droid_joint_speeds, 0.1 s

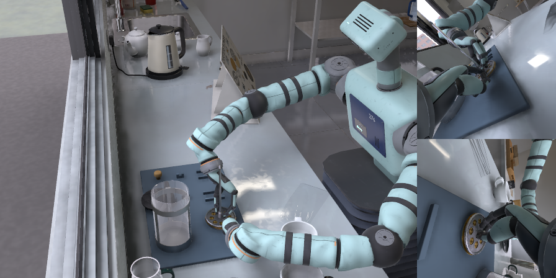R joints 89 22 -59 53 135 -84 -81, 602 70 39, 31 32 -90, -72 69 0, 9, tips 14 28 105, 20 50 105, 6 49 106. L joints 65 51 -45 70 142 -75 -47, 602 157 10, -2 -34 -94, -15 93 -33, 0, tips 28 -66 79, 24 -91 102, 5 -34 54. Torso joints 151. Base. Camera 866 1032 889, -20 -83 -52, -97 25 -2

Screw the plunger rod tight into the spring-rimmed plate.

[-0.11, 0.23, -0.07, 0.56, -0.34, 0.55, 0.37, 0.91, 0.000, 0.000, 0.000, 0.000, -0.014, 0.000, 0.000, 0.020, -0.003, 0.00, 0.00, 0.00, 0.01, -0.01, 0.01, 0.01, 1.00, 0.000, 0.000, 0.000, 0.000, 0.000, 0.000, 0.000, 0.000, 0.000, 0.000, 0.000, 0.000, 0.00]
